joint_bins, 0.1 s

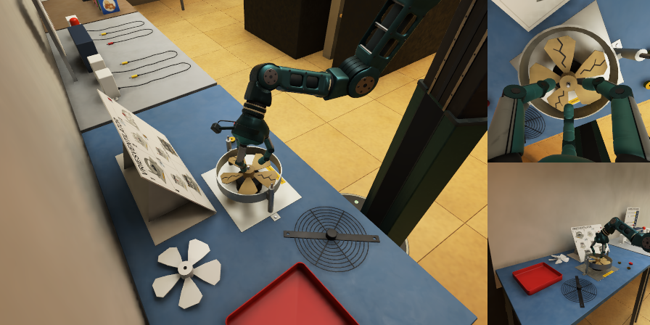R joints -10 18 89 30 -77 132, 522 136 118, 6 1 -100, -51 -86 -4, 50, tips 0 -33 153, 29 17 152, -29 17 153. Torso joints 841. Base. Camera 546 717 717, -1 -69 -72, -100 5 -4

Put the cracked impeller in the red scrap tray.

128 129 119 128 132 126 65 128 128 128 128 128 128 128 128 128 128 128 128 128
